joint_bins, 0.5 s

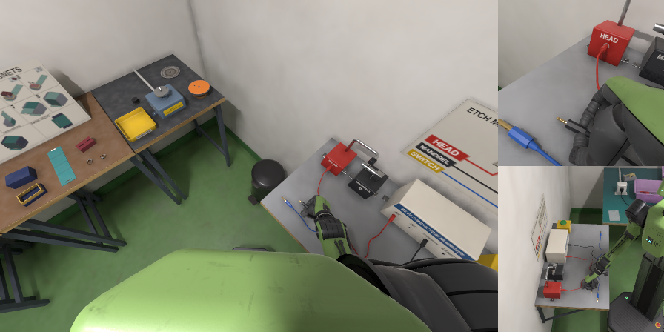R joints -25 13 105 -41 52, 357 -223 -3, 18 31 -93, 82 -57 -4, 3, tips 17 32 107, 18 57 108, 7 43 74, -10 40 66. Torso joints 876. Base. Camera 115 3 763, 48 2 -87, 4 -100 0

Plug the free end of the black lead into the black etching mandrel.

128 128 128 128 128 0 129 135 125 130 121 125 128 128 124 128 128 124 128 128 128 128
